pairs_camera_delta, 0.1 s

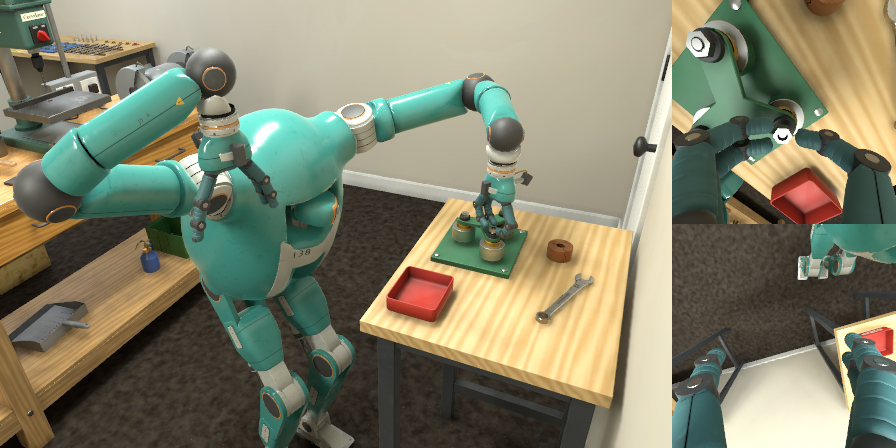R -168 -16 903, 6 86 50, 68 -40 62, 126, tips 0 -75 146, 12 74 147, -12 74 147. L 362 16 1242, 5 86 51, 33 47 -82, 21, tips 0 20 130, 12 -18 130, -12 -18 130. Base. Camera 1591, -5 -86 -50

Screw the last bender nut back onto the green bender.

R: position x=+0 y=+1 z=+0 rotation rx=+0.0 ry=+0.0 rz=+0.0 | L: position x=+0 y=+0 z=+0 rotation rx=-1.3 ry=-25.4 rz=-15.0 grip=+1 thumb thumb_x=+0 thumb_y=+0 thumb_z=+0 index index_x=+0 index_y=+0 index_z=+0 middle middle_x=+0 middle_y=+0 middle_z=+0
